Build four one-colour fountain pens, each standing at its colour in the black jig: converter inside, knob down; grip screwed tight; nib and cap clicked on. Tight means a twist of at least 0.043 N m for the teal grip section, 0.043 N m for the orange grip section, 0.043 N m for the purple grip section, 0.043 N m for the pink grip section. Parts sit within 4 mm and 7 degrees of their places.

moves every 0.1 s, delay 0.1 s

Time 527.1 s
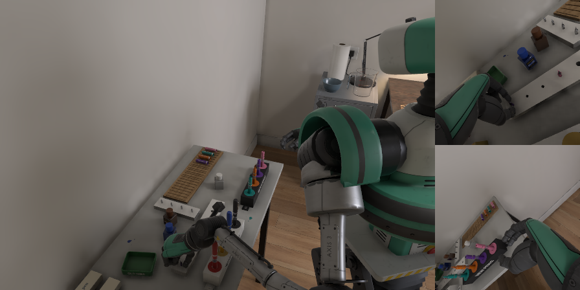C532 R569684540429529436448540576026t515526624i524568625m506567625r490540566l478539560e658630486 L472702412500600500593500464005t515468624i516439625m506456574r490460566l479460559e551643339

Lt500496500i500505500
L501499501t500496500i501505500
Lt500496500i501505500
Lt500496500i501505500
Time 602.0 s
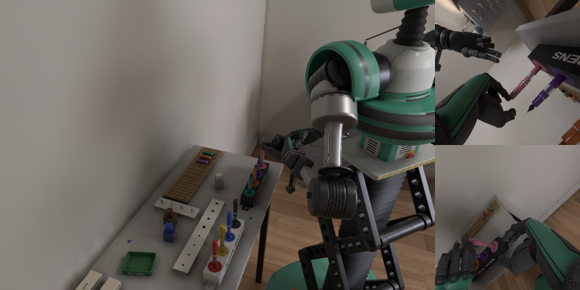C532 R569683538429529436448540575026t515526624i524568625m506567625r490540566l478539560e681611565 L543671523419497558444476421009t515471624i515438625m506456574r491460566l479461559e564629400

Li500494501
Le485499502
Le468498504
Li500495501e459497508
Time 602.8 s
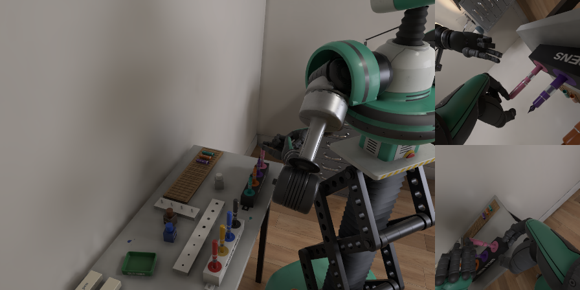C532 R569683538429529436448540575026t515526624i524568625m506567625r490540566l478539560e681611565 L543671523419497558444477421011t515471624i515435625m506456574r491460566l479461559e544627405

L498516496495500499500e472496515
Li500495500e487498508
hold
hold
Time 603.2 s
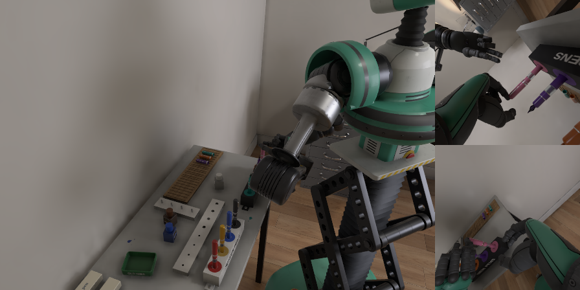C532 R569683538429529436448540575026t515526624i524568625m506567625r490540566l478539560e681611566 L543671523419497559444477421011t515471624i515435625m506456574r491460566l479461559e532625411

hold
L499512497
L498506497i501496501
L495496499495500497500
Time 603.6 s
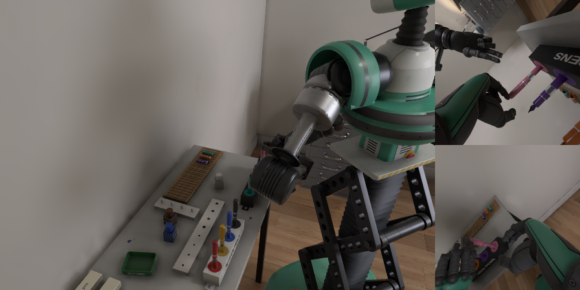C532 R569683538429529436448540575026t515526624i524568625m506567625r490540566l478539560e681611565 L543671523419498559444477421011t515471624i515434625m506456574r491460566l479461559e532625411

L490485503495499495500i501498501
L479480510494497489500
L469481517493495483500i500502500
L463488521492494478500i499503499
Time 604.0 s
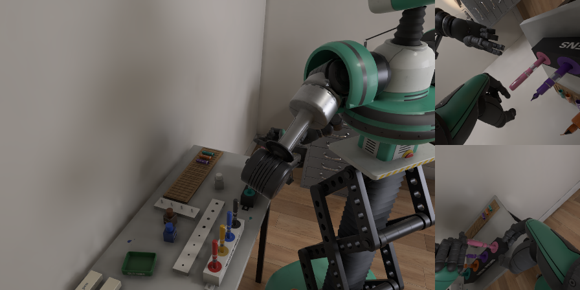C532 R569683538429529436448540575026t515526624i524568625m506567625r490540566l478539560e681611566 L537666525418512556443477421013t515471624i516431626m506456574r491460566l479461559e528620410

L459495523491494476500i499503499
L457502524490494475500
L457507524490493474500i500501500
L458510523490493474500
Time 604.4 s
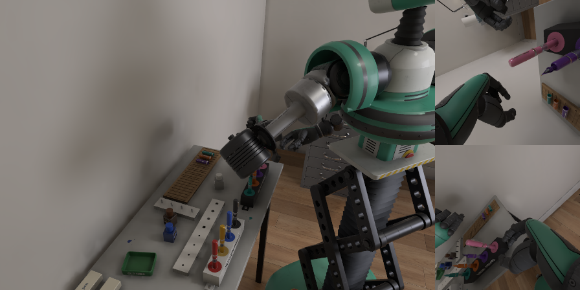C532 R569684538429529436448540575026t515526624i524568625m506567625r490540566l478539560e681611566 L520666535423545545443485419011t515471624i515434625m506456574r491460566l479461559e515612419

L459513521491493474500
L460515520491493474500
L462518519491493474500
L464520519491493474500
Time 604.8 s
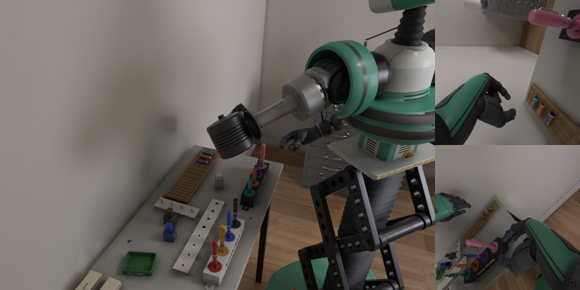C532 R569684538429529436448540575026t515526624i524568625m506567625r490540566l478539560e681611566 L504672544441575530448492415011t514471624i515435625m506456574r491460566l479461559e507606430

L467522518491493474500
L470524517491493474500
L473526516492494474500
L477528513492494475500
